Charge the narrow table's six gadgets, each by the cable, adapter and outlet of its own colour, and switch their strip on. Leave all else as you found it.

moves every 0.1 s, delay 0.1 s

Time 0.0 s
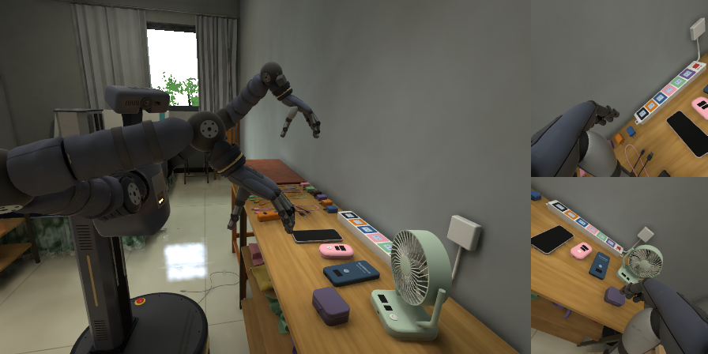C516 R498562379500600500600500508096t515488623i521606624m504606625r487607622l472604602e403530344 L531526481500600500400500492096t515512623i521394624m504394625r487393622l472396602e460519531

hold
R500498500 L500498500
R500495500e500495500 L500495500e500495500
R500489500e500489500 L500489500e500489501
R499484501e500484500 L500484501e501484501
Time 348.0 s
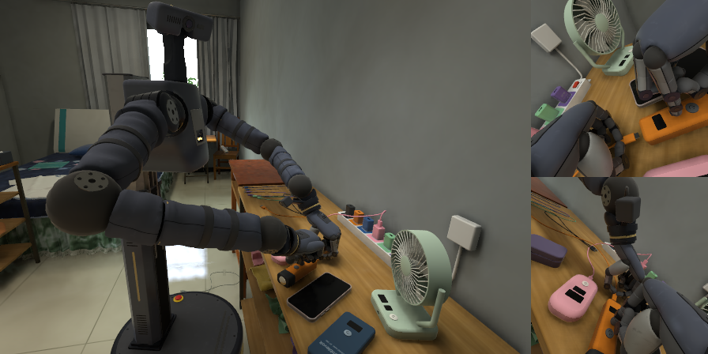C516 R528600403518594528570468564000t521544580i518544623m506543575r490540566l479534561e436537342 L544608419496599490421503562000t518463606i519449607m507457570r491459562l479460556e509547516

L499501497
L500501498
L500501498
L499502497t501496498i501504498
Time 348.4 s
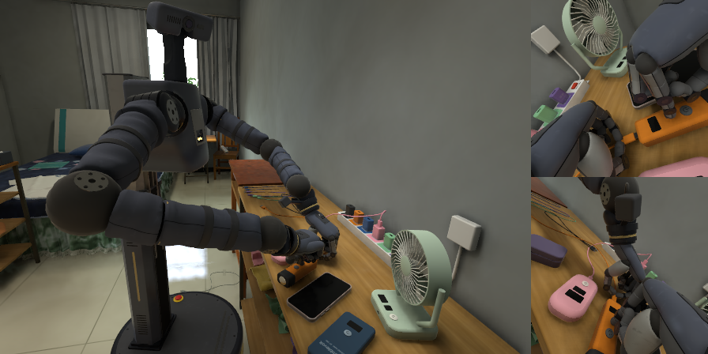C516 R528600403518594528570468564000t521544580i518544623m506543575r490540566l479534561e436537342 L543608418496599490421503562000t517463606i519449607m507457570r491459562l479460556e509548516

L499502496t501495498i501505498m500499498r499499499l500500499
L498501495t501494497i501506497m500500497r499499498l500500498
L498501495r500500497
Lt501492497i501507496m500500497r500499497l500499498
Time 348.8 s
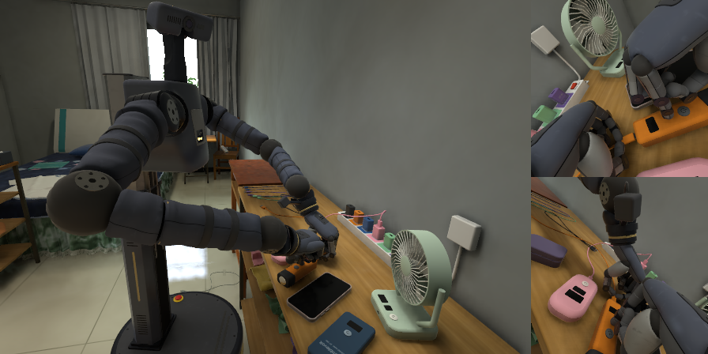C516 R528600403518594528570468564000t521543580i518544623m506543575r490540566l479534561e436537342 L542608417496599490421503562000t517463606i519449608m507456568r490459560l479460554e509548515

Lt502492496i502508495
Lt502491496
Lt502491495i502509494
Lt502490495i502510494
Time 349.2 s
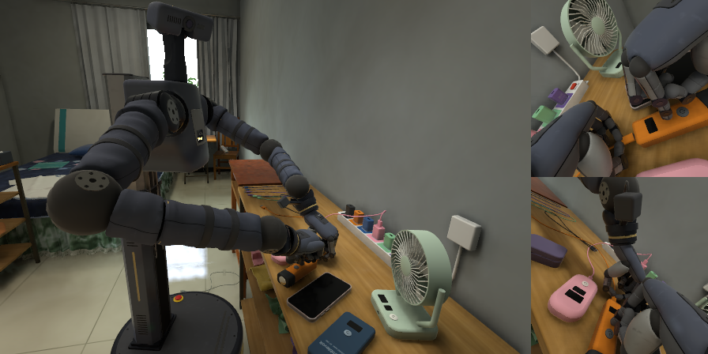C516 R528600403518594528570468564000t521543580i518543623m506543575r490540566l479534561e436537342 L542608417496599490421503562000t516463606i519449608m507456565r490458558l478459553e509548515

L499501496i502510493
L498501495t502489494i502511493
L497501495
L497502494t503487493i502512492l500500499
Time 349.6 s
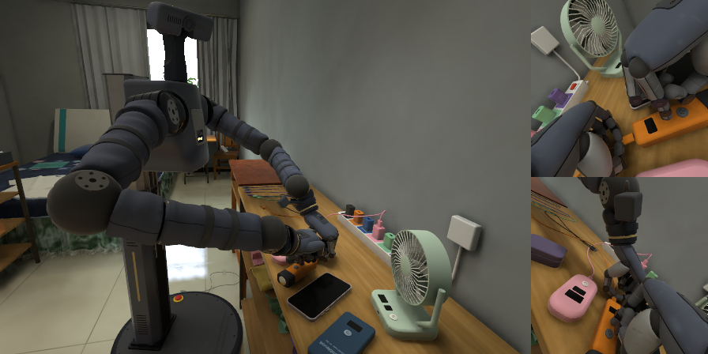C516 R528600403518594528570468564000t521543580i518543623m506543575r490540566l479534561e436537342 L542608417496599490421503561000t516463606i520449608m507456565r490458558l478459553e509548515

hold
L497501495t503486492i503513490m500499499r500499499
hold
hold
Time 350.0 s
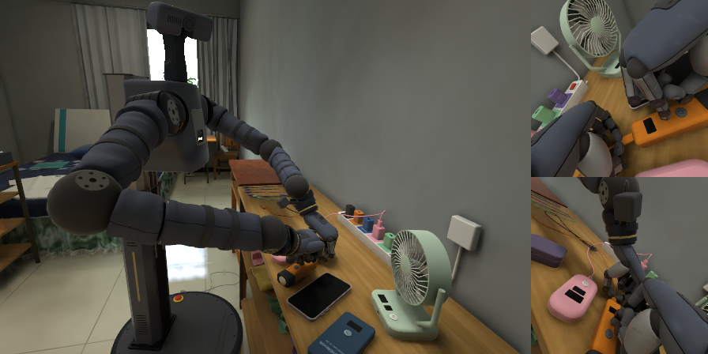C516 R528600403518594528570468564000t521543580i518543623m506543575r490540566l479534561e436537342 L542608417496599490421502562000t516463606i519449608m507455565r490457557l478459552e508548515

L497501494t503485492i503514490m500500498r500500499l500499499
hold
R500516500 L496500493
L495500493
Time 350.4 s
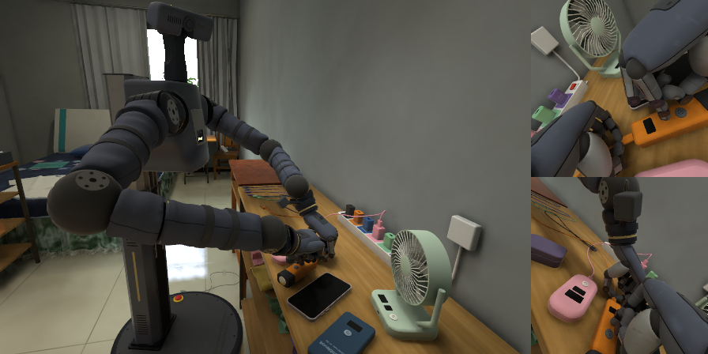C516 R528600403518594528570468564000t521543580i518543623m506543575r490540566l479534561e436537342 L542608417496599491421502561000t516462607i519449608m507455563r490457556l478458551e508548515

R500516501 L495500493
R500516501 L496501493
R500516501 L495501493
R500516501 L495501493
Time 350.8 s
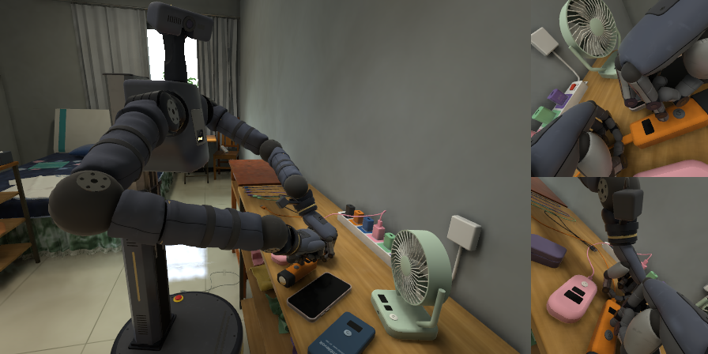C516 R528600403518594528570468564000t521543581i518541622m506543575r490540566l479534561e436537342 L541608417496599491421502561000t516462607i519449609m507455563r490457556l478458551e508548514

hold
hold
hold
L498501495
L501502497500500500500
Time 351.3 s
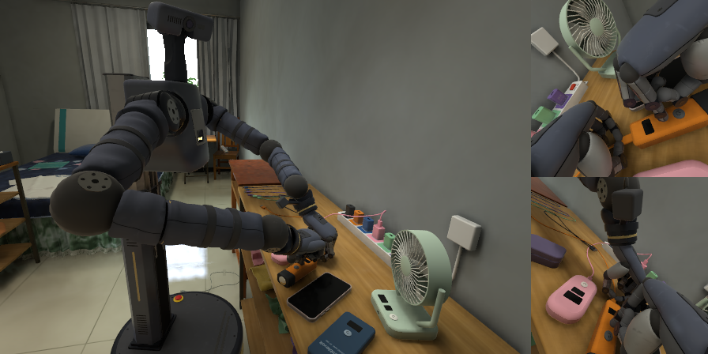C516 R528600403518594528570468564000t521543581i518541622m506543575r490540566l479534561e437537342 L541608417496599491421502561000t516462607i519449609m507455563r490457556l478458551e508548514

L503502499
L504502501
L505502502
L506502503t503487492i503513490r500500499
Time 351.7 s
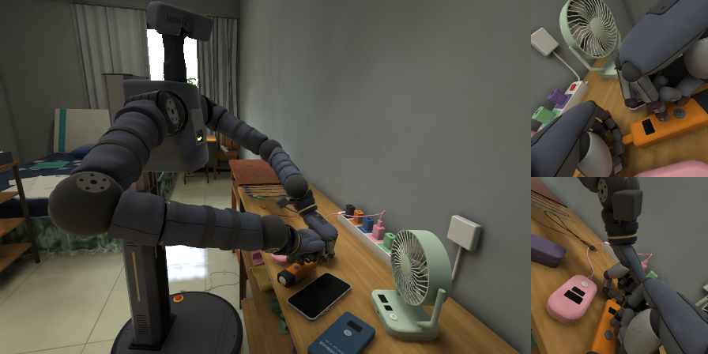C516 R528600403518594528570468564000t521543581i518542622m506543575r490540566l479534561e437538342 L541608417496599490421503562000t516462607i519449609m507455563r490457556l478458551e508548515

Lt502489493i502512492
R500516501500499502500 Lt503487492i503513491
Re503505502 L504502501t503486491i503514490
Lt503485491i503514489
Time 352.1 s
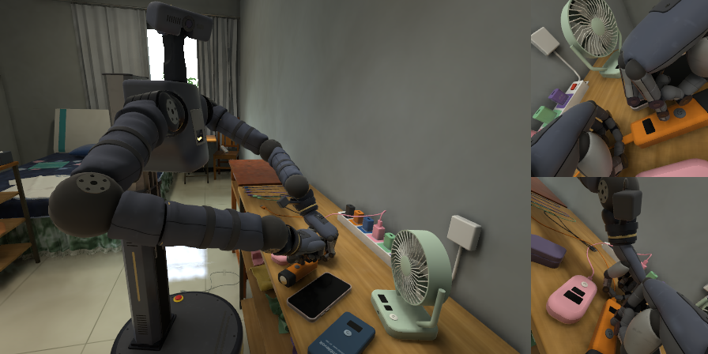C516 R528600403518594529570467564000t521543581i518543623m506543575r490540566l479534561e437538342 L542608417496599490421503562000t517462607i519449608m507455563r490457556l478458551e509548515

hold
R499515500 Li503514490
R499513500 L503502500t502492496i502506494m500500503r500501502l500501501
R498510499 Lt501505498i499491498m499501506r500502507l501502505
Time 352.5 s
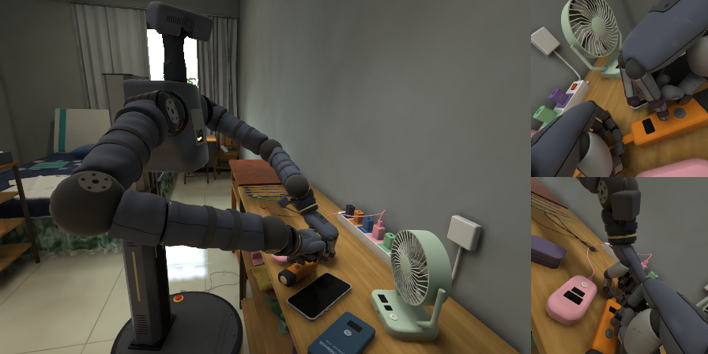C516 R528600403517594529570468564000t521543580i518544623m506543575r490540566l479534561e437537342 L542608418496599491421503561000t517462607i519449608m507455563r490457556l478458551e509548515

R498507499499500501500 L502502498t500512499i498481499m499501510r500502506l501503506
R498504499 Lt498516501i494480500m499501509l501502507
R498502499 L500500499t499513502i497486501m500500506r500500502
R499498499 Lt500506500i498495500r500500502l500500502
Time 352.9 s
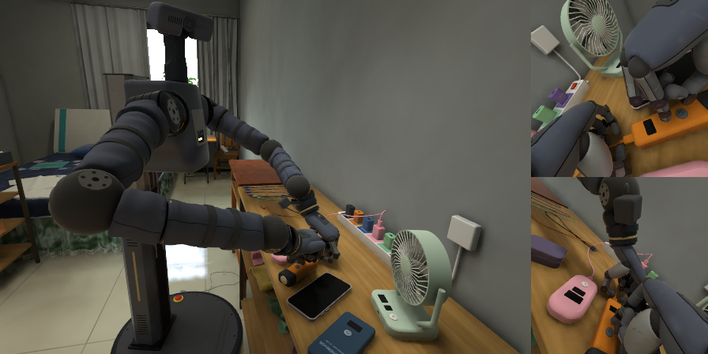C516 R528600403517594528570468564000t521544580i517547624m506543575r490540566l479534561e437536342 L543608417496599491421503561016t517474606i518431608m506457573r490459562l479461558e509548515

R499492499 Lt500502500r500500502l500500501
R500485499 L500499500r500500502
R500482500 L500490501r500500502
R500484500 L502479502
